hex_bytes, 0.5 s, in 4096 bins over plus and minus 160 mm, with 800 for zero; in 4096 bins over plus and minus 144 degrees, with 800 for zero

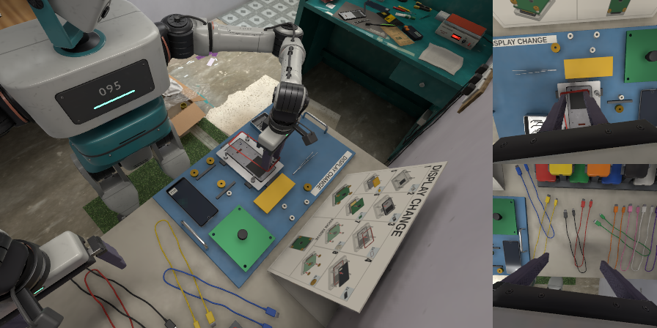R -253 540 49, 0 100 0, -76 0 -65, 128. L 128 657 413, 0 100 0, -62 0 -78, 43. Base. Camera 1598, 7 85 52, 100 -8 0

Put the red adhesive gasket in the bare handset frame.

8008008008008008000007C388F9B8805803839A50800800800
